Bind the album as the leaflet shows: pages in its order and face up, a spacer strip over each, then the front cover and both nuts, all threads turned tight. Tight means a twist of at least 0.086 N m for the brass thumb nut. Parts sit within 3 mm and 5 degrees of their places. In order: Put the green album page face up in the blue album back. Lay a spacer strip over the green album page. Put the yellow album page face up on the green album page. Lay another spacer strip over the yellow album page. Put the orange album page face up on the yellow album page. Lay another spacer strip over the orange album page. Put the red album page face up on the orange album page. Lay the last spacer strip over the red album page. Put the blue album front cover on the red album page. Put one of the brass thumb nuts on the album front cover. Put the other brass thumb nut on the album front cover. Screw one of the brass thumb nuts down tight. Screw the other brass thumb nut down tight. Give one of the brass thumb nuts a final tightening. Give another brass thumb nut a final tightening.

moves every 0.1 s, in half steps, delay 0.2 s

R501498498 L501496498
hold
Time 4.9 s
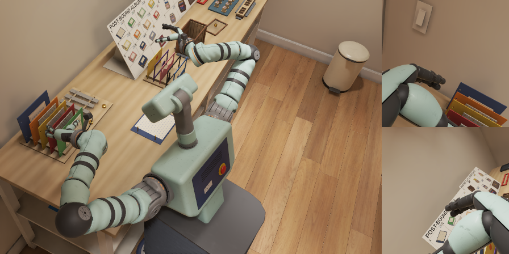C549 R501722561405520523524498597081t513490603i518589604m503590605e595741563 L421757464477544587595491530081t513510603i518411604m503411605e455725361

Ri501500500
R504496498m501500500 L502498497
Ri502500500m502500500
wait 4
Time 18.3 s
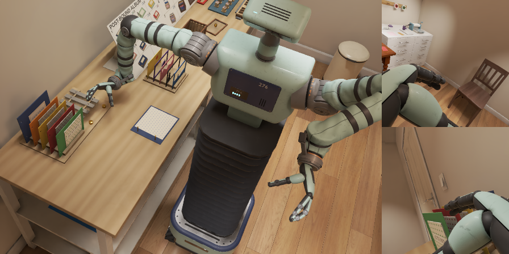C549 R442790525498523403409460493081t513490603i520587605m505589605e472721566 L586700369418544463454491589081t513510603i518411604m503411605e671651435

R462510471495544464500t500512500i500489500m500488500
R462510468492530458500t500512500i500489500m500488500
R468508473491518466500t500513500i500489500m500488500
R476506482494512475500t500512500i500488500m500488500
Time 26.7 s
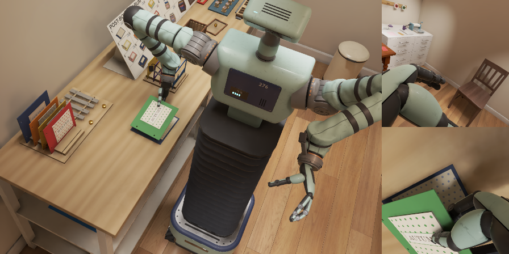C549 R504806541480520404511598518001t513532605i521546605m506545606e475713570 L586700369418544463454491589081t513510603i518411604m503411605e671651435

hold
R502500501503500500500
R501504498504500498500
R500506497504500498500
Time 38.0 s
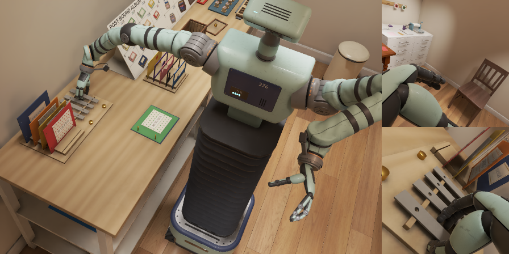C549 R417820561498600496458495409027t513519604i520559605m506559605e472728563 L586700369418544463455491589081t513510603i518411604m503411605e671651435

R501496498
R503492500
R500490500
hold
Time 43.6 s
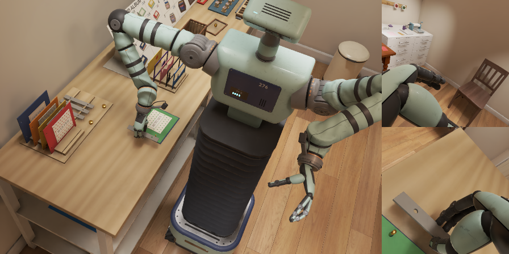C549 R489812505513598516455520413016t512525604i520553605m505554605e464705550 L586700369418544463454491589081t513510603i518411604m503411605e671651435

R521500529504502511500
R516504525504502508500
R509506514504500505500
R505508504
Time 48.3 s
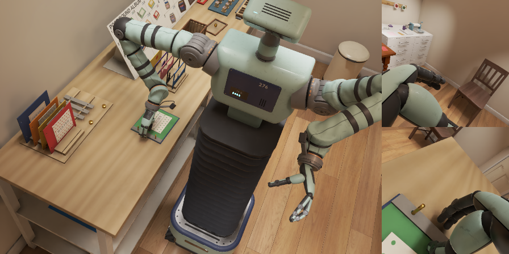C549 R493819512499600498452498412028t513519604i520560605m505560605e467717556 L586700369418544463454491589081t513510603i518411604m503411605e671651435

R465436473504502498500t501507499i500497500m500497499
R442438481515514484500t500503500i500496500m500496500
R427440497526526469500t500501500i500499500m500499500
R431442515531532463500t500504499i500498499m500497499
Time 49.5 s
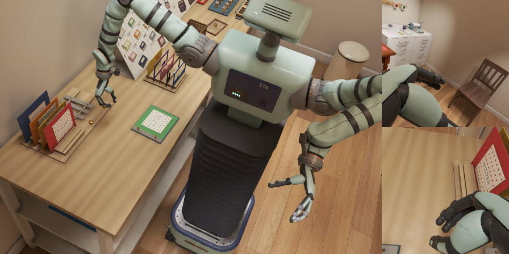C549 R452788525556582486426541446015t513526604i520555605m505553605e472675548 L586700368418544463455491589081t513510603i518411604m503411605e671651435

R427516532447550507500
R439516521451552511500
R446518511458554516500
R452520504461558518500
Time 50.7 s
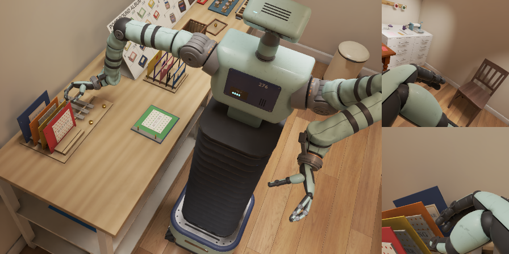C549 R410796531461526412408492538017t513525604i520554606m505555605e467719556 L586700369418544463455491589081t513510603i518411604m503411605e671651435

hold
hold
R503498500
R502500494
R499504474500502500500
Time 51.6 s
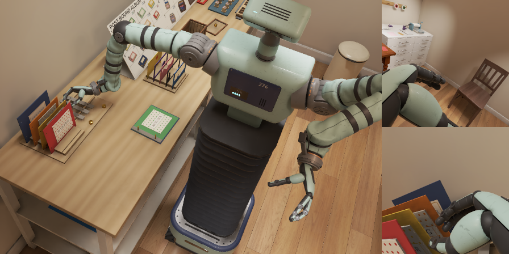C549 R409798525460526412409492540017t513525604i520554606m505555605e467721555 L586700369418544463454491589081t513510603i518411604m503411605e671651435

R487506465
R495502481
hold
hold
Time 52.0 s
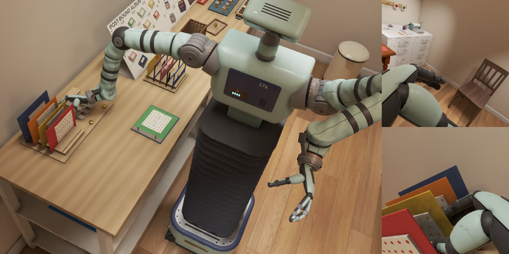C549 R405801515459526413409492541017t513525604i520554606m505555605e466726552 L586700369418544463454491589081t513510603i518411604m503411605e671651435

Rt500504500i500495500m500497500
Rt500505500i500493500m500495500
Rt500505500
Rt500505500i500493499m500495500
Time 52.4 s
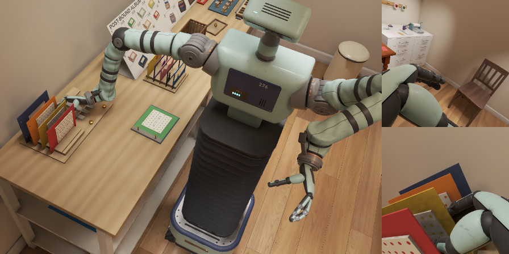C549 R405801515459526413409492541014t513526605i520552606m505553605e466726552 L586700369418544463454491589081t513510603i518411604m503411605e671651435

Rt500504500i500493499m500495500
Rt500505500m500495500
Rt499500500i500499500m500495500
Rt500502499i499498499m500499499
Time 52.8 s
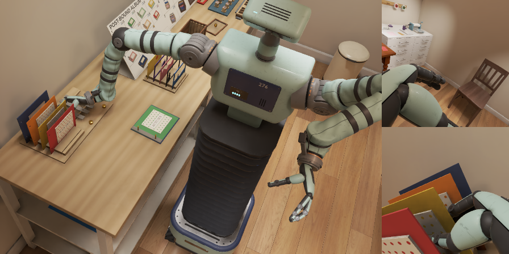C549 R405801515459526413409492541003t513531605i521545606m505547605e466726552 L586700369418544463454491589081t513510603i518411604m503411605e671651435

Rt500506498i499496499m500499499
Rt501511496i498494498m500498498
R503490500t501512496m500497498
R503474500m500496498
R506460499t501510497i499494498
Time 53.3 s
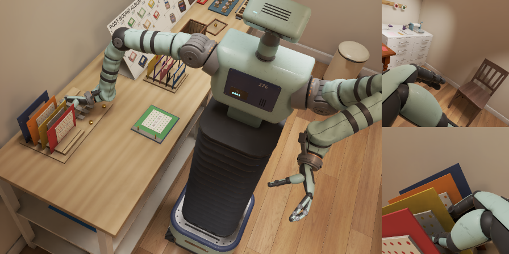C549 R405801515459526413409492541001t513532604i520545606m506545605e466725552 L586700369418544463454491589081t513510603i518411604m503411605e671651435

R506456499m499497499
R506460499
R504476501
hold
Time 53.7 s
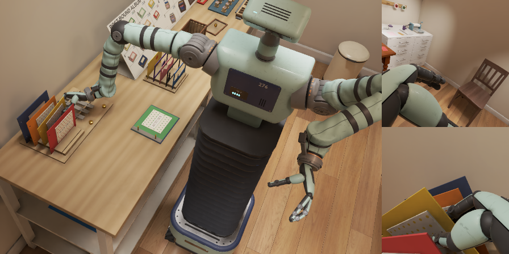C549 R405793515459526413409492541000t513532605i520544606m505545605e465717553 L586700369418544463454491589081t513510603i518411604m503411605e671651435

hold
R501490498
R501458496
R502422491
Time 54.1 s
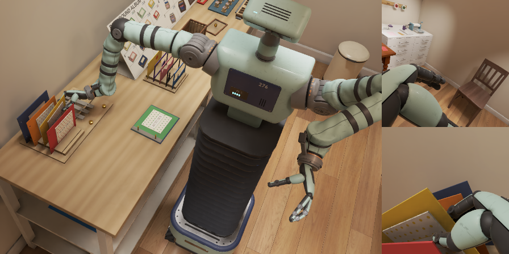C549 R405792515459526413409492541000t512532604i521544606m505546605e465716553 L586700369418544463454491589081t513510603i518411604m503411605e671651435

R501404488
R501396488
R500396487
R500396487
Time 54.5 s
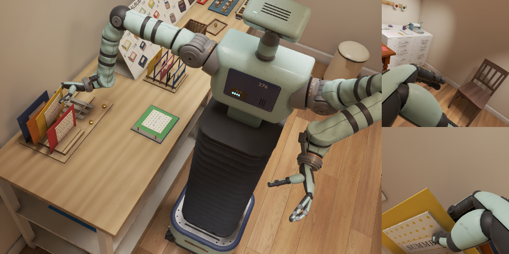C549 R405773512458526413409492541000t512532604i520544606m505546605e466697552 L586700369418544462454491589081t513510603i518411604m503411605e671651435

R509396489497498498500
R524406488490496493500
R560450491479492484500
R592502498468488473500
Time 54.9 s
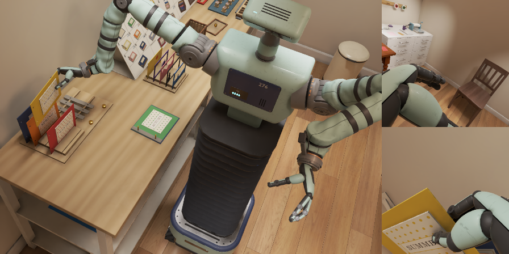C549 R406753510459526412409495541000t512532604i520544606m505546605e469681550 L586700369418544463454491589081t513510603i518411604m503411605e671651435

R602540508464488465500
R602562515469490458500
R600572524475494448500
R598574533480496437500t502510497i498493497
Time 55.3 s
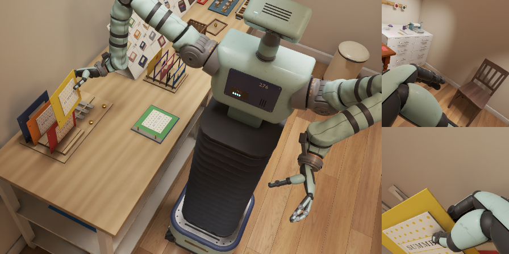C549 R425755509470513406408523533000t512532604i520544606m505546605e472675549 L586700369418544463454491589081t513510603i518411604m503411605e671651435

R596570539485496431500
R594568542489496426500
R593564546492498426500
R594560549495500428500
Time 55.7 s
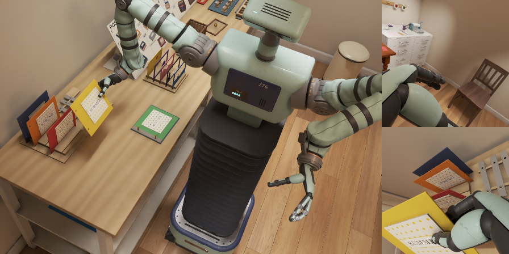C549 R449773517478511403435573523000t512532605i520543605m505546605e470681551 L586700369418544463454491589081t513510603i518411604m503411605e671651435

R595556547497502438500
R597552544497502448500
R600544541498504456500
R601538539500506464500
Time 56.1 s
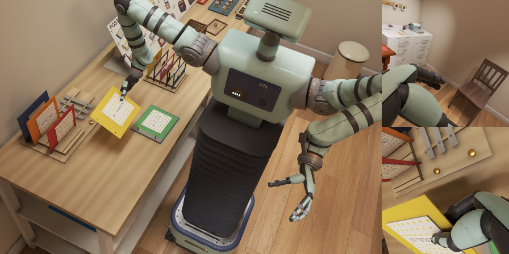C549 R470786527483516403476595520000t512531605i520543605m505546605e469688554 L586700369418544463455491589081t513510603i518411604m503411605e671651435

R603532536499508472500
R604528535500508477500
R602524535501508483500e507568530
R598522533502510484500
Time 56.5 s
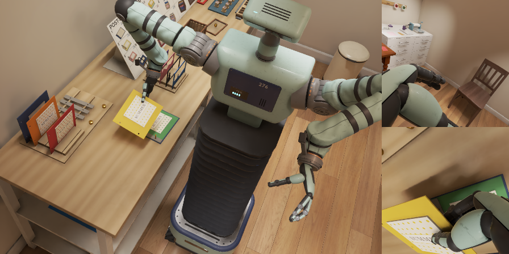C549 R492794535481519404499598520000t512531605i520543605m505546605e469700561 L586700369418544463455491589081t513510603i518411604m503411605e671651435

R583518526503508487500
R565514520502506491500
R537508511500502493500
R513500503500500497500
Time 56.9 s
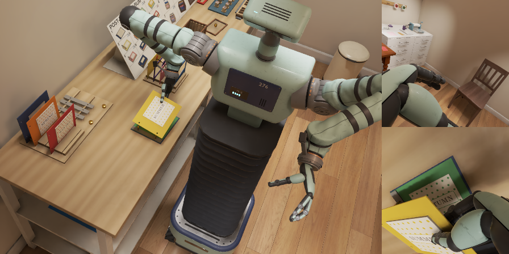C549 R510799541476522405510597520000t512531605i520543605m505546605e473713567 L586700369418544463455491589081t513510603i518411604m503411605e671651435

R501496498500500500500
hold
hold
hold
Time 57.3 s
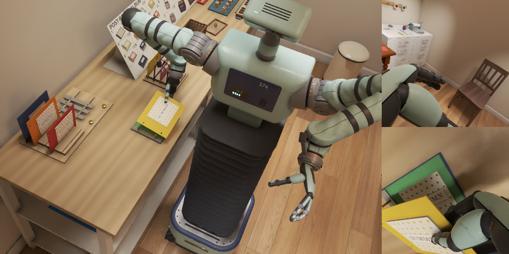C549 R512799541476522405511597520000t512531605i520543605m505546605e473714568 L586700369418544463454491589081t513510603i518411604m503411605e671651435

R501498498
Rt503511496i498495498
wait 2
R483502502494502491500t503510497i499495498
R466508504489502481500t503509497m500497499
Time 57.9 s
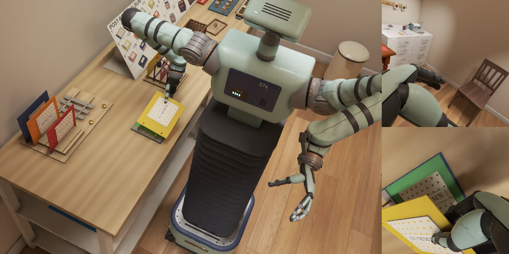C549 R512799541476522405511597520000t512532605i520544605m505546605e473714568 L586700369418544463454491589081t513510603i518411604m503411605e671651435

R465514506489502481500t503508497
R475514503493502487500m500498499
R489508501496502492500
Rt502508498i499496499
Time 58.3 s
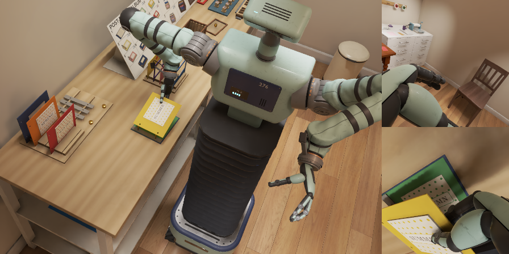C549 R506802542477518404523597513001t513531605i520544605m505546605e471713565 L586700369418544463455491589081t513510603i518411604m503411605e671651435

hold
R502496501
R500498500
R500504500501500506500
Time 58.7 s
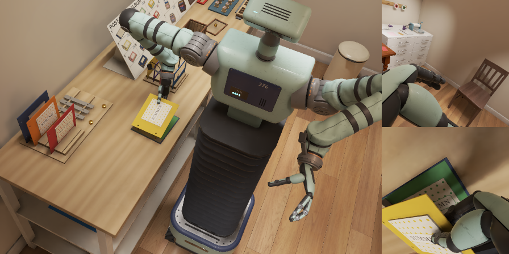C549 R505803542477517404525596511001t513531605i520544606m505546605e471713565 L586700369418544463454491589081t513510603i518411604m503411605e671651435

R502508501501500511500
R503504500501500508500
R503500500
R501500498
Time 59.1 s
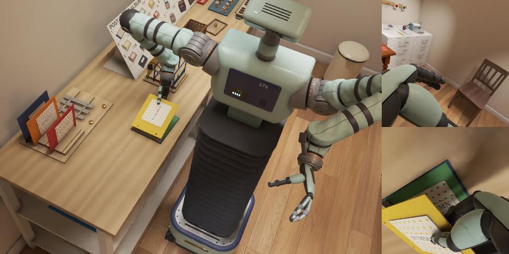C549 R504804542476517404521597512001t513531605i520544606m505546605e472715566 L586700369418544463454491589081t513510603i518411604m503411605e671651435

R501502498
R501502498503500500500
R502502501507500498500
hold
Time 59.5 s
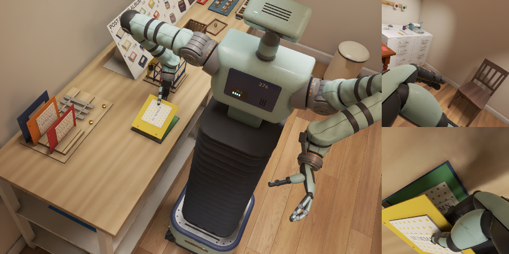C549 R505805542476517404520597513001t513531605i520544606m505546605e472716566 L586700369418544463454491589081t513510603i518411604m503411605e671651435

R503498502
R503496502
R504496505
R504498505
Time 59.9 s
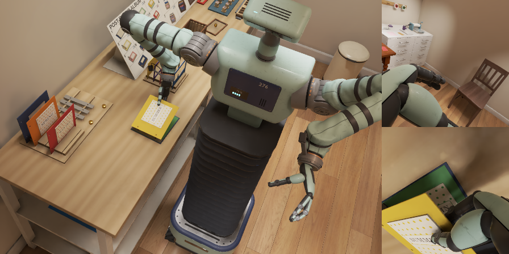C549 R505806542476520405521597515001t513531605i520544606m505546605e472715566 L586700369418544463454491589081t513510603i518411604m503411605e671651435

hold
R502500501501500498500
R502504501504500498500
R501506498504500498500
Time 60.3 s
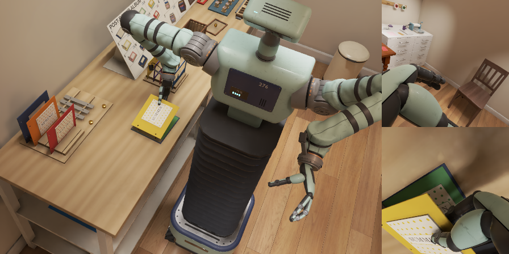C549 R505806543476520405521597515001t513531605i520544606m505546605e472716566 L586700369418544463454491589081t513510603i518411604m503411605e671651435

R501504496504500498500
R501502498
hold
hold
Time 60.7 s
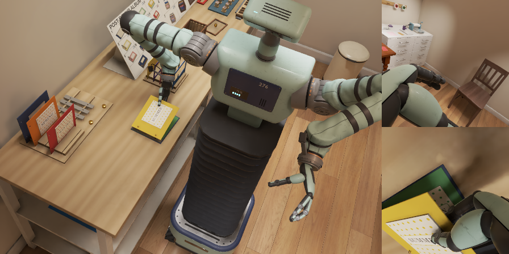C549 R505807543477523406523596518001t513531605i520544606m505546605e472716566 L586700369418544463454491589081t513510603i518411604m503411605e671651435

hold
R500508500505500496500
R500520500513500493500
R502526501516500492500
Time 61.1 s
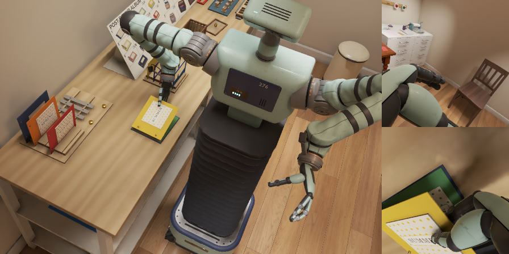C549 R505808543477524406523595519001t513531605i520544606m505546605e472716566 L586700369418544463454491589081t513510603i518411604m503411605e671651435

R503526502516500492500
R505524504516500492500
R505520504515500494500t501505498i499496498m500498499
R503510502508500496500t500502500i500499500m500499500
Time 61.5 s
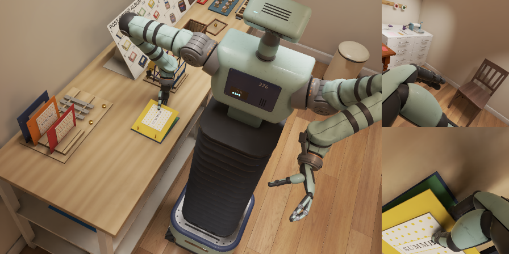C549 R505815544479536409529591529001t513532605i520544606m505547605e471717564 L586700369418544463454491589081t513510603i518411604m503411605e671651435

R502502501504500498500t500499500i500501500m500500499
Rt500498500i500501500m500501499
Rt501498500i499501500m500502500
Rt501499499i500505500m500503500
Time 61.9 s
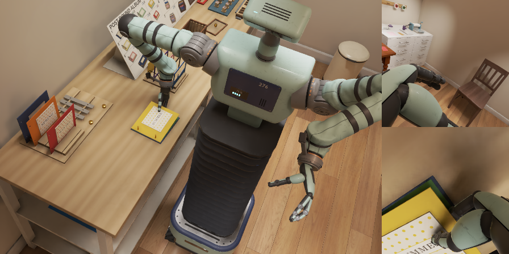C549 R506817544480542411531588534004t512530605i521546607m505547605e470718563 L586700369418544463454491589081t513510603i518411604m503411605e671651435

Rt501497499i501509499m500505500
Rt501497499i501511498m500503500
Rt501498500i500510499m500503501
Ri500503499m500503501
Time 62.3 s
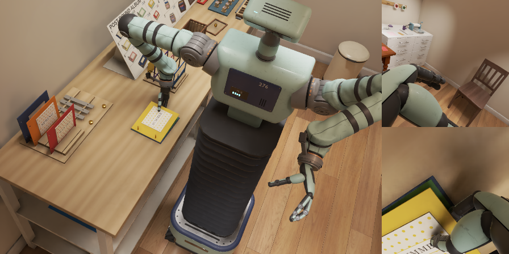C549 R506817544480542411531588535009t512527604i520548607m505549604e470718563 L586700369418544463454491589081t513510603i518411604m503411605e671651435

Rt500501501m500504501
Rt500501500
Ri500499501
Rm500504501
hold
R503498502501500498500m501505501
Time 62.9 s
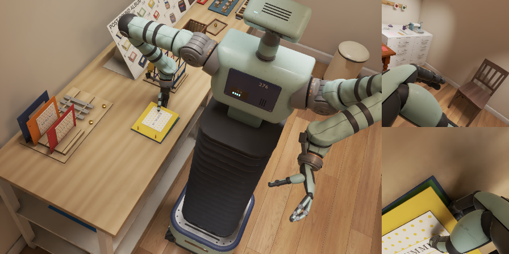C549 R506817544480542412531588535013t513526605i520553605m505550605e470717563 L586700369418544463454491589081t513510603i518411604m503411605e671651435

R509498514513500493500
R515496527527500488500
R517494533532500484500m500504501
R517490531532500484500m500502500
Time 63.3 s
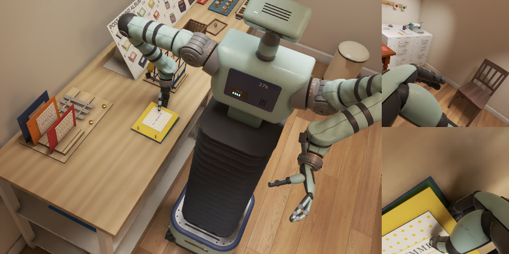C549 R507817546481546413534586539013t513526604i520552606m506552605e470716563 L586700369418544463454491589081t513510603i518411604m503411605e671651435

R511464519520500490500m499498499
R502442504507498498500t500497500i500503499m500500499
R484444488495484504500t500493500i500507500m500504500
R465454476487466510500t500497500i500503500m500501500
